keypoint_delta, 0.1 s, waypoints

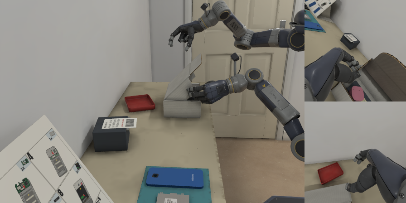R 112 240 1281, -45 84 -31, -76 -18 62, 70, tips 15 4 125, 24 89 125, 7 89 125, -10 40 66, -21 39 59. L 142 377 1046, -76 31 57, 60 1 80, 2, tips 16 -37 124, 24 -54 126, 6 -53 124, -10 -43 56, -22 -42 51. Base. Camera 1343, -1 37 93, 100 4 0

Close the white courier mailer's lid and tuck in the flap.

R478476465533513514512514501t500500500i500500500r500500499l499500500 L499501501500503497505503505t501487495i498508497m500503498r500500500l501502501 B500500500
